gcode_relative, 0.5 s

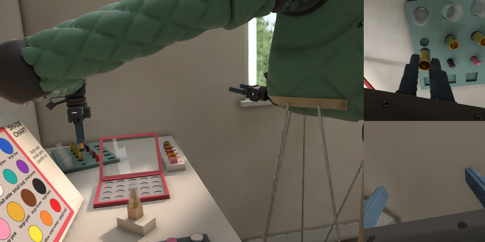R 510 -449 1004, 99 -2 17, -2 -100 1, 110. L 802 254 891, 0 0 -100, 71 -70 0, 16. Base. Camera -110 883 1155, 57 -79 -20, -82 -58 -5

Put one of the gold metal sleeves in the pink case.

T2 G91 G1 X-7.2 Y-3.4 Z32.7 A0.4 B0.4 C0.0 S9.9
